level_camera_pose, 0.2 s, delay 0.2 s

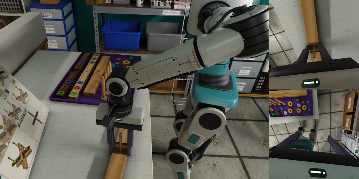R 163 221 1121, 0 100 0, 30 0 96, 128. L -26 550 452, 0 100 0, -99 0 16, 45. Base. Camera 568, 2 57 82, 100 -3 0
R541555530500600500530500596128 L493638363500600500401500516045 B500500500

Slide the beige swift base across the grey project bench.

L484637370500600501410500543035
